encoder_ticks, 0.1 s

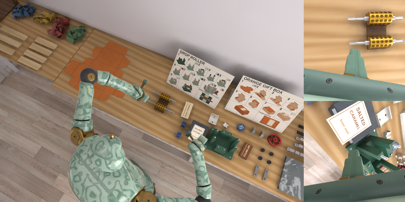R joints 65 46 -58 110 84 -106 -6, 543 -229 157, 47 2 -88, 88 5 47, 0. L joints -48 145 33 112 95 -49 90, 519 244 153, 38 2 -93, 5 -100 0, 0. Torso joints 363. Base. Camera 123 -249 1527, 27 29 -92, 71 -70 -2
2787,2574,1389,3303,3008,845,1979,0,1507,3697,2422,3318,3132,1492,3066,0,363,0,0,2048

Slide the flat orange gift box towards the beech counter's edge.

2788,2572,1388,3304,3008,843,1982,0,1507,3694,2422,3318,3131,1494,3064,0,363,0,2,2049
